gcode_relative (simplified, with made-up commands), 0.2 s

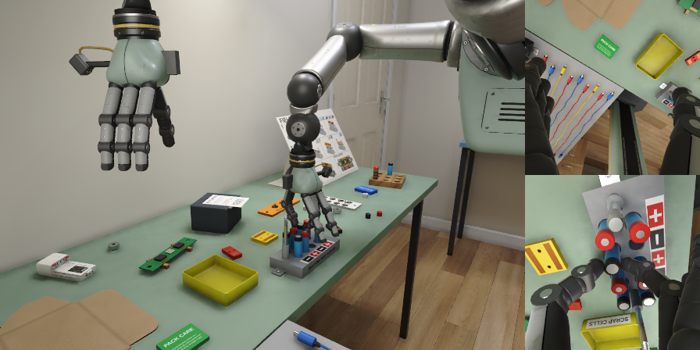R 435 20 75, 1 0 -100, -94 33 -1, 16, tips 0 -18 145, 23 85 142, 0 16 147, -23 85 142. L 521 400 324, 0 0 -100, 35 -94 0, 126, tips 0 76 145, 23 -74 147, 0 -74 147, -23 -74 147. Base. Camera 129 783 428, 46 -85 -27, -88 -47 -1

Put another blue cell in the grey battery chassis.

T1 G91 G1 X0.0 Y0.0 Z0.0 A0.0 B0.0 C0.0 S23.5
T1 M100 (thumb) 0.0 -5.1 0.0
T1 M100 (index) 0.0 3.6 -2.0
T1 M100 (middle) 0.0 5.5 0.3
T1 M100 (ring) 0.0 3.5 -2.0
